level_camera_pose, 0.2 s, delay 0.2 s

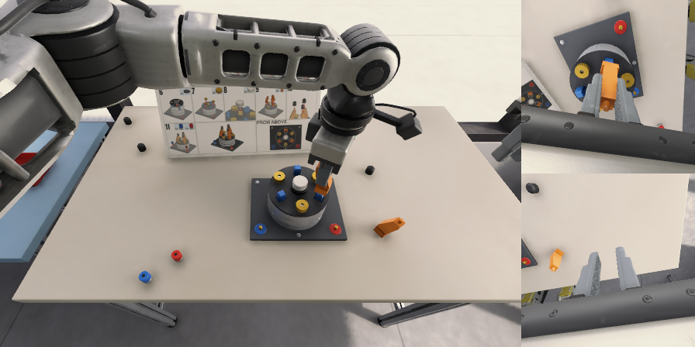R 436 302 284, 0 100 -1, 100 0 1, 22. L 117 341 267, 0 100 0, -50 0 -87, 17. Base. Head 0 52. Camera 494, 0 78 62, 100 0 0
R609576321500600499600500501022 L529585317500600500450500413017 B500500500 E500500

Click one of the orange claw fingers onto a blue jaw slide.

L529589317501600500450500413000
